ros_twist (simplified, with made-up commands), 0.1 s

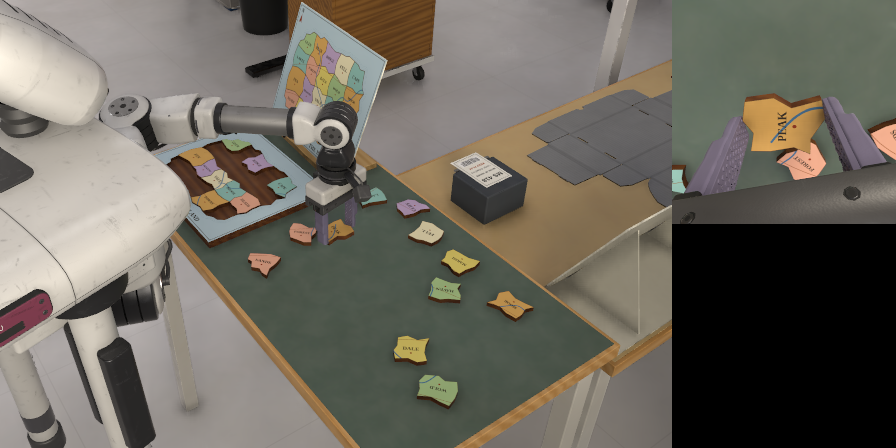R 676 -28 71, 0 0 -100, -100 8 0, 61. Base. Camera -172 -760 973, 59 51 -62, 65 -76 -1

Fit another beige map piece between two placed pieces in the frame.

twist: {linear: {x: 0.083, y: 0.263, z: 0.000}, angular: {x: -0.03, y: 0.00, z: 0.04}}
gripper: {position: 0.051}
cmd_vel: {linear: {x: 0.000, y: 0.000}, angular: {z: 0.00}}
